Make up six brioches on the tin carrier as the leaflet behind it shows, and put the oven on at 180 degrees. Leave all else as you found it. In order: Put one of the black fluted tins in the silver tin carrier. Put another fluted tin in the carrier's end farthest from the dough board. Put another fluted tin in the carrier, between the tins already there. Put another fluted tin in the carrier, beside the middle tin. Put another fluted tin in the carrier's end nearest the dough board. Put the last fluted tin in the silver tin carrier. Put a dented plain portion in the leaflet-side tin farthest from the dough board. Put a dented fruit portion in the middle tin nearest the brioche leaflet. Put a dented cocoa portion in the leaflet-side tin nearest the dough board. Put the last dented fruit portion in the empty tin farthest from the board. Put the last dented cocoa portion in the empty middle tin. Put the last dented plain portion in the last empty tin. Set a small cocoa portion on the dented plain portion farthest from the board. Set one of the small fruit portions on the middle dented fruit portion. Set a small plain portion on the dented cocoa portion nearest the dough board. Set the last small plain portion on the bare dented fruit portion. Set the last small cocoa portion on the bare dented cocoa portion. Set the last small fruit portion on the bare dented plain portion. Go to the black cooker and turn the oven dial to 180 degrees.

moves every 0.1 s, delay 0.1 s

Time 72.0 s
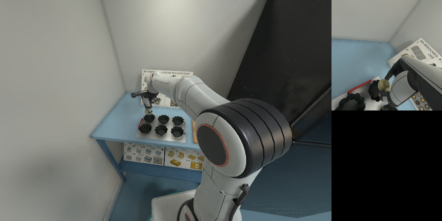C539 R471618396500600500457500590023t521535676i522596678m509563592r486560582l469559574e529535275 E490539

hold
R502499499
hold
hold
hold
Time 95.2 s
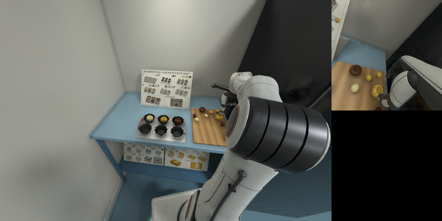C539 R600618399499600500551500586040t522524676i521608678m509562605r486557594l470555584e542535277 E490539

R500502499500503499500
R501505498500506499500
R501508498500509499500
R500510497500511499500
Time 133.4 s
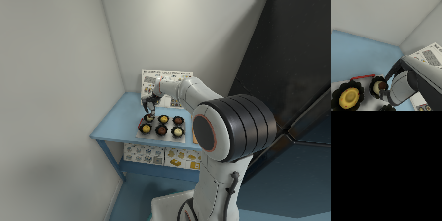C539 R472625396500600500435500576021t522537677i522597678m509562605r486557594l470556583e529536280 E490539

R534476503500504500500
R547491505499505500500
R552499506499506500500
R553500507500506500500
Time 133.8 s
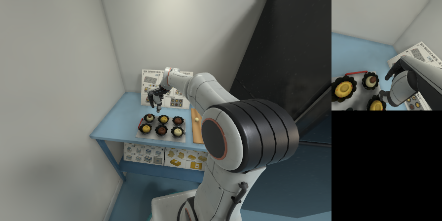C539 R486615398499600500439499579024t521535677i522598678m509562605r486557594l469555584e532535276 E490539

R552502506500506500500
R552502506500506499500
R552501506500506499500
R551501506499506499500
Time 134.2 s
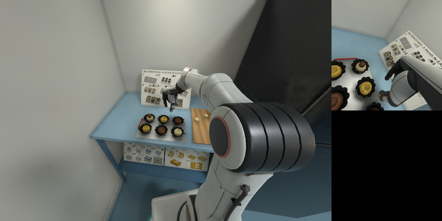C539 R509616402498600501447498585024t521535677i522598678m509562605r486557594l469555584e535535274 E490539

R551501507499506499500
R552501507500506498500
R551502506500506499500
R551501506500506499500
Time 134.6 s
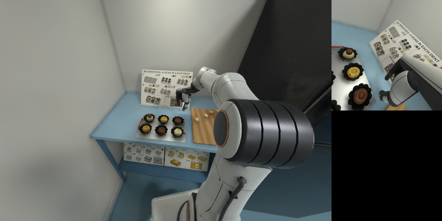C539 R531617405499600500455499589024t521535677i522598678m509562605r486557594l469555584e537535277 E490539

R551501506500506499500
R551501506500506499500
R552501506500506499500
R551501506500506499500
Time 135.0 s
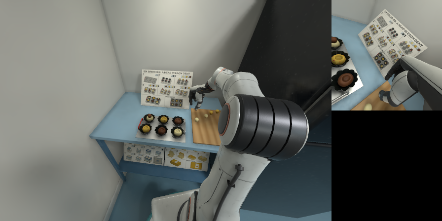C539 R554617408499600500463499593024t521535677i522598678m509562605r486557594l469555584e541536282 E490539

R551501506500506499500
R549501506500506499500
R542501505500505499500
R535501504500504499500
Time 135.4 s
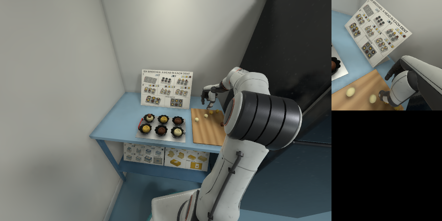C539 R579618411499600500473500596024t521535677i522598678m509562605r486557594l469555584e549540290 E490539

R525500503501503499500
R516499502501502499500
R507499500
hold
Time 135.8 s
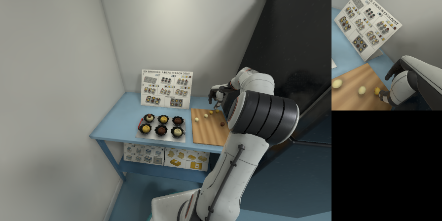C539 R589618413499600500476499597024t521535677i522598678m509562605r486557594l469555584e552541293 E490539

hold
R500499499500500499500
R500499499
hold
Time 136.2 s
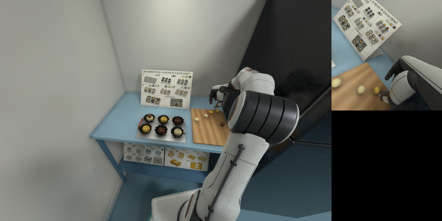C539 R589618413499600500476499597024t521535677i522598678m509562605r486557594l469555584e552541293 E490539

hold
hold
R499499499
R498499499
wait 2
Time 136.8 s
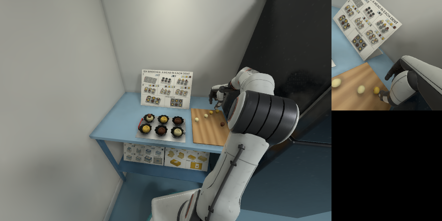C539 R589618413500600500476500597024t521535677i522598678m509562605r486557594l469555584e552541293 E490539

hold
R499505498
R499512497
R499519496
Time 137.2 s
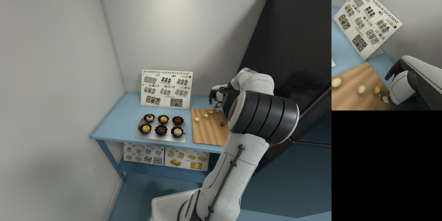C539 R589621412500600500476500597024t521535677i522598678m509562605r486557594l469555584e552541293 E490539

R499521496
R499522497
R500520498
R500516499
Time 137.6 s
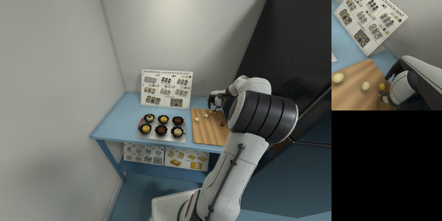C539 R588630412500600500476500597024t521535677i522598678m509562605r486557594l469555584e553541293 E490539

R499510499t500503500i500496500
R499504499t500509500i500491500
Rt500512500i501487500
Rt500511500i500493500
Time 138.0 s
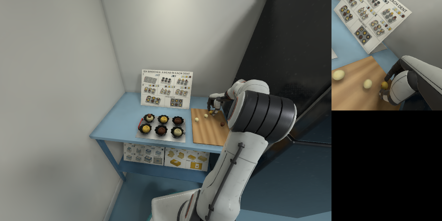C539 R588634412500600500476500597015t522541677i522592679m509562605r486557594l469555584e553542294 E490539

Rt500499500
Rt500502499i500494498m500500499r500500498l501500499
Rt501503498i501493497m500499495r500500496l501501496
R500497499t501507498i501493498r500500496
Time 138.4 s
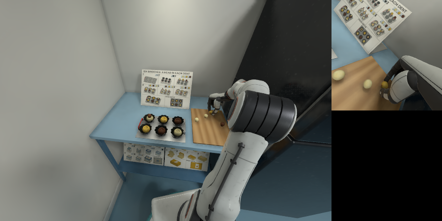C539 R588634412500600500476500597011t521542677i522586678m509562604r486557592l470556583e553542294 E490539

R500490499m500500495r500500496l501501496
R499479499m500500495r500500496l500501497
R497466499r500500496l500501497
R492458498499500499500m500500496r500501497l500501497
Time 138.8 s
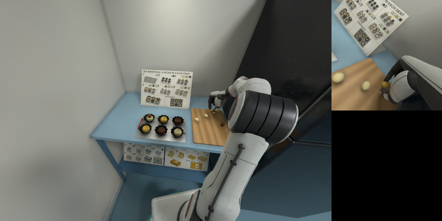C539 R588626411500600501476499597009t521544676i522586678m509562597r486557587l470557578e552541292 E490539

R476465494
R459480491m500501498r499502498
R450493489
R448498489
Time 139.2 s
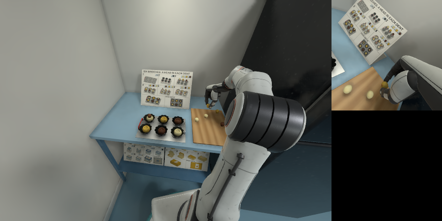C539 R573616408501600500476500597009t521544676i522586678m509563594r486559584l469558576e544537284 E490539

R448501488
R447501488
R448501488
R448501489
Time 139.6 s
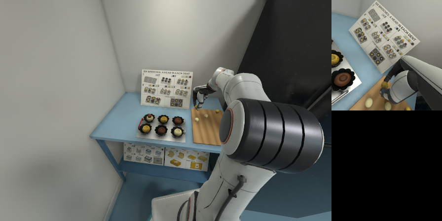C539 R550616403501600500477500597009t521544676i522586678m509563594r485559584l469558576e538535274 E490539

R448501489
R448501489
R449501489
R448501488
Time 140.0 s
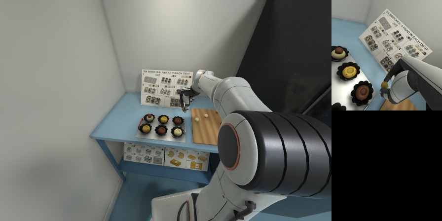C539 R527617399501600500477500597009t521544676i522585678m509563594r485559584l469558576e535534267 E490539

R449501488
R451501489
R456501491500500501500
R464501492
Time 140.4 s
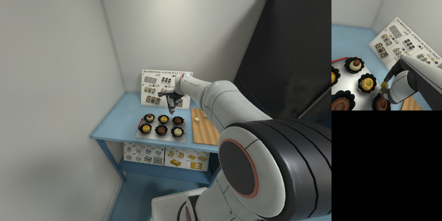C539 R505618394501600500477500597009t521544676i522585678m509563594r485559584l469558576e535534263 E490539

R474500494
R484500496
R493500498
R498499499
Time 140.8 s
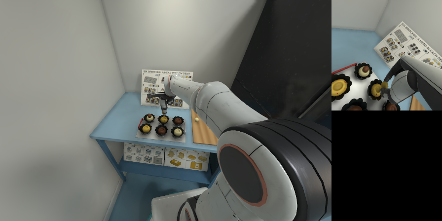C539 R497618392501600500477500597009t521544676i522585678m509563594r485559584l469558576e535534263 E490539

hold
hold
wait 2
R501500499
R502500500
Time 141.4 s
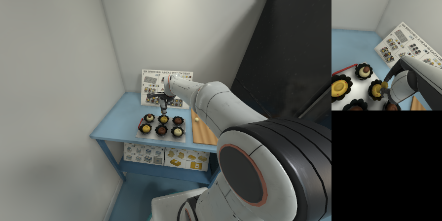C539 R497618392500600500477500597009t521544676i522585678m509563594r485559584l469558576e535534263 E490539

hold
hold
hold
R502507500
R503515501
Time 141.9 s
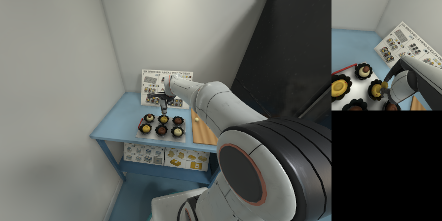C539 R497618393500600500477500597009t521544676i522585678m509563594r485559584l469558576e535534264 E490539

R503519500
R502519500
R501516499500501500500
R501511499t501504499i500497499
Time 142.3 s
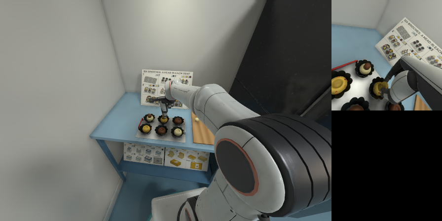C539 R498626393500600500476500597009t521544676i522585678m509563594r485559584l469558576e534534266 E490539

R500505499t500501500i500499500
Rt500499500i500501500
R501499500t500499500i500501500
Rt500498500i500502500
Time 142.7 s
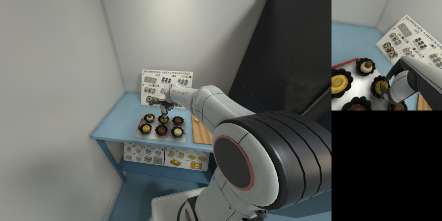C539 R498629393500600500477500597010t521543676i522586678m509563594r485559584l469558576e534534267 E490539

Rt500498500i499503500
Rt500494500i499507500m500500502r500500501l500499501
Ri499507500m500500503r500498504l501498504
R500499499t500497500r500497505l501498506
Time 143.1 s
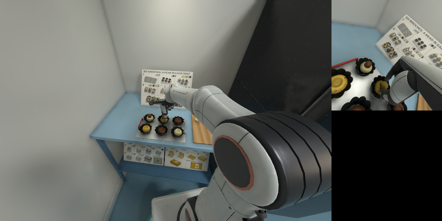C539 R498629393500600500477500597017t521538676i522592678m509563596r486559585l469557576e534534267 E490539

Rm499500503r500498505l501499506
Ri500501500m499500503r500500503l500500502
Rm500500503r500500503l500500503
Rm500500503r500500503
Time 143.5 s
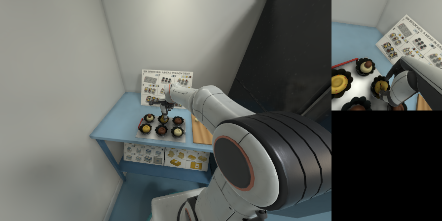C539 R498629393500600500477500597021t521537676i522595678m509563599r486556591l470556582e534534267 E490539

Rm500500503r500501502
Rm500500503r500501501
R501498500m500500503
R501491500m500500503
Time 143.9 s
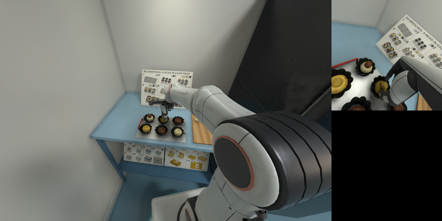C539 R498629393500600500477500597021t521537676i522596678m509562603r486557593l469556585e534534267 E490539

R502481499t500498500i499502500
R508471499
R518467500i500502500
R533477500
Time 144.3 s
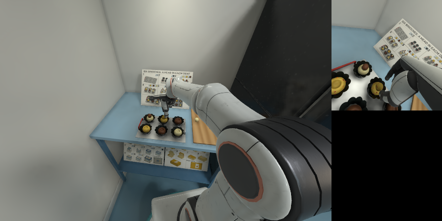C539 R502618393500600500477500597024t521535676i521598678m509562605r486557593l469556585e535534263 E490539

R544491499
R550500499
R552502500
R551502500
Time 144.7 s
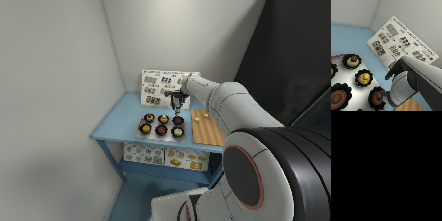C539 R522616393500600500477500597024t521535676i522598678m509562605r486557593l469556585e535534261 E490539

R551502499500499499500
R550503499
R549503499
R542502500
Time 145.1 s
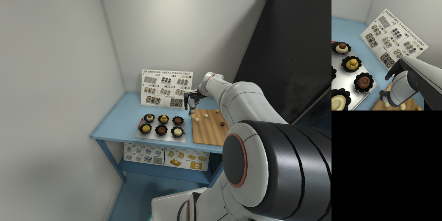C539 R542617393500600500476500597024t521535676i522598678m509562605r486557593l469556585e535534262 E490539

R534501500
R525501499
R517501499
R508500499
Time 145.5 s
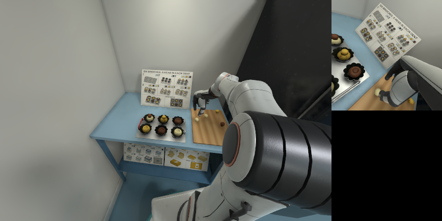C539 R556618393500600500476500597024t521535676i522598678m509562605r486557593l469556585e536534266 E490539

hold
hold
hold
hold
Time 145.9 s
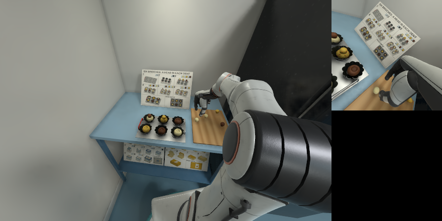C539 R557618393501600500476500597024t521535676i522598678m509562605r486557593l469556585e537534267 E490539

hold
R499500500
hold
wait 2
R500506498
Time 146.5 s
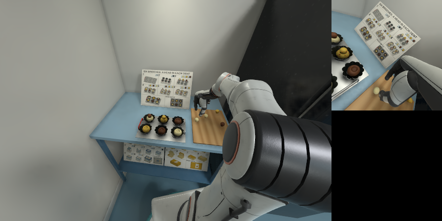C539 R557618393501600500476500597024t521535676i522598678m509562605r486557593l469556585e537534267 E490539

R500513497500500501500
R500519496
R500522496
R500523497
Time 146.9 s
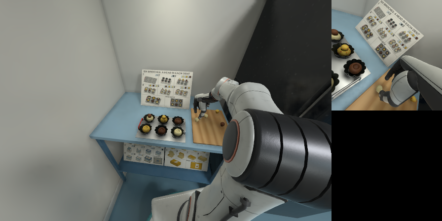C539 R556626392500600499476500597024t521535676i522598678m509562605r486557593l469556585e537534268 E490539

R500521498
R500516499
R500511499t501503500i500497500
Rt500508500i500491500
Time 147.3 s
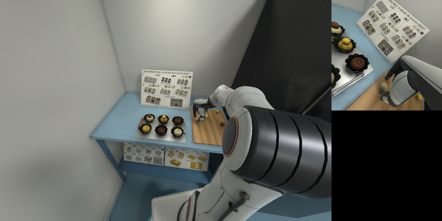C539 R556633391500600499476500597024t521535676i522598678m509562605r486557593l469556585e538534269 E490539

Rt500512500i500488500
Rt500511500i501489500
Rt500499500i500497500
Rt501501499i501495498m500500499r500500499l501500499
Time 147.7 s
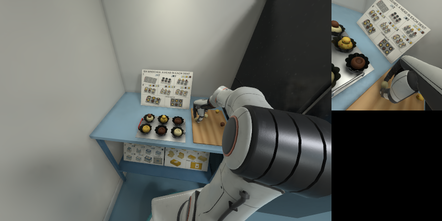C539 R556634392500600500476500597011t521543677i522589679m509562605r486557593l469556585e538534270 E490539

Rt501503498i501494497m500499495r500500496l501501496
R500498500t501507498i501494498
R500490500i500496500m500500495r500500496l501500496
R499480500t500506499i500496500m500500495r500500496l500501497
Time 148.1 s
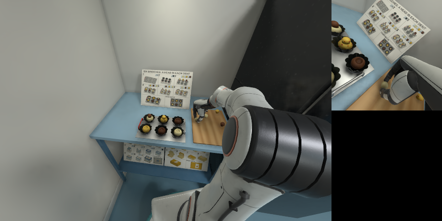C539 R556632391500600500476500597010t522543676i522587678m509562600r486557589l470556581e538534269 E490539

R498467500i500495499r500501496l500501497
R493460499m500500496r500501497l500501497
R477467498
R460481497500500500500m500501498r500502498
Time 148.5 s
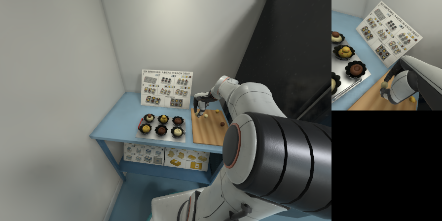C539 R554619391500600500476500597009t522544676i522586678m509562595r486558585l469558577e536534266 E490539

R452494497
R451501497
R457504497
R464503497
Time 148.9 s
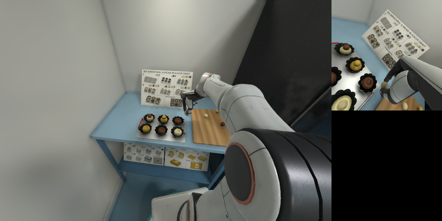C539 R531617390501600500477500597009t522544676i522586678m509563594r486559584l469558576e535534258 E490539

R474502498
R483501498
R492500499
hold
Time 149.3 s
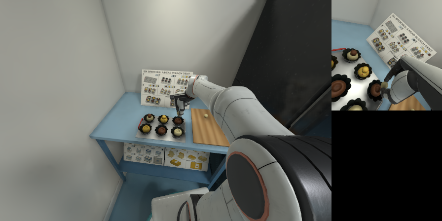C539 R523618389500600500477500597009t522544676i522586678m509563594r486559584l469558576e535534258 E490539

hold
hold
hold
R501507499
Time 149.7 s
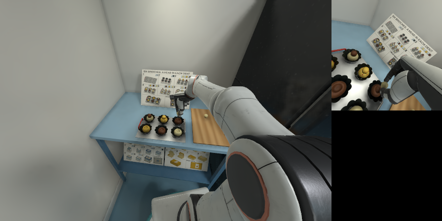C539 R523618389500600500476500597009t522544676i522586678m509563594r486559584l469558576e535534258 E490539

R501515498
R500520498500501500500
R500520499
R500517499
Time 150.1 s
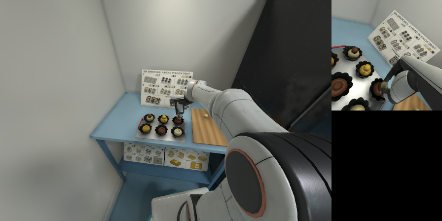C539 R523625389500600500477500597009t522544676i522586678m509563594r486559584l469558576e535534259 E490539

R501512499t500503499i501497499
R501505500t500501500i500499500
Rt500499500i500501500
R500499499t500499500i499501500
